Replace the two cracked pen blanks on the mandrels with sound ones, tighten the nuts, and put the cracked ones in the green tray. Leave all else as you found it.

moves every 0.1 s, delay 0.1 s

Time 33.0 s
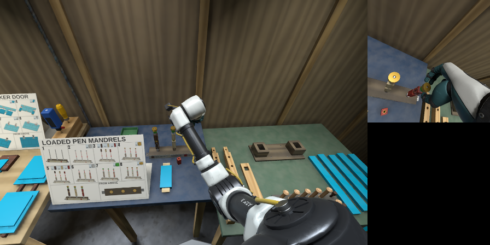C542 R512640392498600500528500596028t516525624i524568625m507568625r490540564l479539559e532624299 E467541

R499498499499555499500
R499498498499555499500
R499498498498554499500
R499498498499553499500
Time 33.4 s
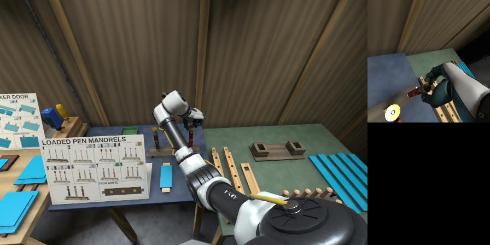C542 R512640392499600501590501544028t515525624i524568625m507568625r490540566l479539559e512612308 E467541

R500497498499543499500
R500497497500523499500
hold
R500498498500501500500
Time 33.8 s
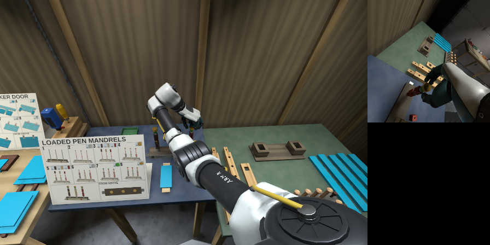C542 R512640391500600500600500497028t515525624i524568625m507568625r490540566l479539559e508601314 E467541

hold
hold
hold
R500498498
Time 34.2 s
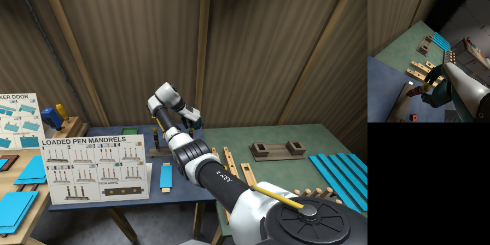C542 R512640392500600500600500497028t515525624i524568625m507568625r490540566l479539559e507601315 E467541

Rt500504500i500496500m500496500
hold
Rt500504500i500496500m500496500
Rt500504500i500496500m500496500
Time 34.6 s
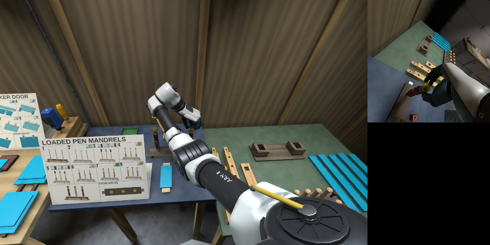C542 R512640391500600500600500497021t515528624i524564625m507564625r490540566l479539559e508601315 E467541

Rt500499500i500496500m500496500
Ri500501500m500495500
Rt501505499i499498499m500499499
Rt501512497i499496498m499497498r500500497l500501498
Ri499495499l501500497
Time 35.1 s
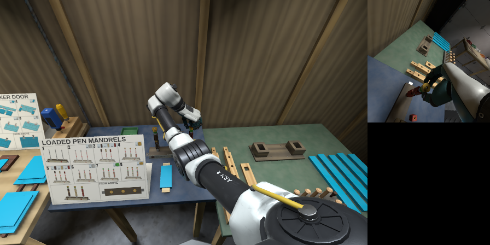C542 R512640391500600500600500497019t515528624i524563625m507561625r490540566l479539559e507601315 E467541

Rm500496498r500500497l501500497
R500498499500491500500t501509498r500500497l501500498
R500498499500474501500i499494498l500500498
R500498499500458501500r500500497l500500498
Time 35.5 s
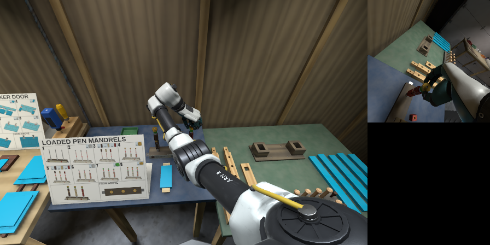C542 R512640391500600500600500500017t514530624i524563625m506561625r490540562l479539556e508602314 E467541

R500498499501449500500t501510497m500495498l500500498
R500498499501445500500t501511497r500500497l500501498
R499498499501444500500t502513496i499493498m499495498l500501498
R499498499501443500500r499501498l500501498
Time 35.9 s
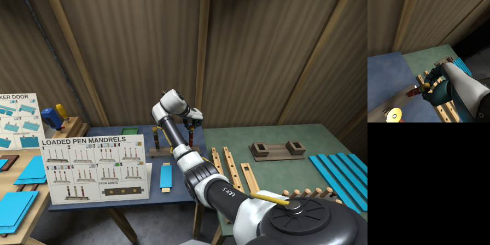C542 R512640392499600500580501560017t515530624i523562625m507561624r491540559l479540553e517617304 E467541

R499498499501443500500
R499498499501443500500l500501499
R499498499500443500500t501513497r500501499
R499498498500443500500
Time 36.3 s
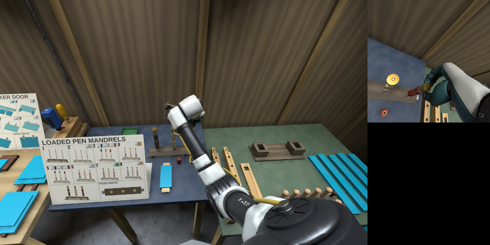C542 R512640392500600500515500599016t515530624i523562625m505561624r490541557l478541552e534624299 E467541

R499498498500444500500
R499498498500444501500r500502499
R499498498500445501500
R499498498500445501500
